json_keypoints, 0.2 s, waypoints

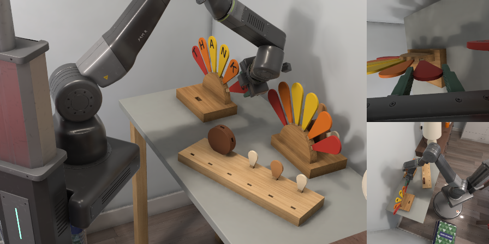R 539 -305 147, 59 45 -67, -43 -52 -73, 51. Base. Camera -984 -744 934, 79 34 -51, 40 -92 1
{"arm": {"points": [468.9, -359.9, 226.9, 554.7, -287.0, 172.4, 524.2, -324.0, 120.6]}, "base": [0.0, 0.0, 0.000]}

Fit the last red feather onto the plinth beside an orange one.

{"arm": {"points": [474.3, -353.6, 220.9, 558.0, -283.3, 162.9, 531.8, -315.1, 118.3]}}
